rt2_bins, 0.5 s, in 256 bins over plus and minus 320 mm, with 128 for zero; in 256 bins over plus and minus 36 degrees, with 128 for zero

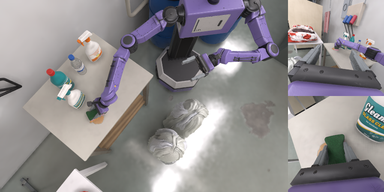R 549 -782 28, 25 -62 -75, -93 -37 0, 48. L 442 -212 281, 28 -96 0, -96 -28 0, 94. Camera 795 -492 1223, -25 3 -97, 13 99 0

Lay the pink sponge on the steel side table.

0 144 135 128 128 128 128 129 128 128 128 128 128 128 0
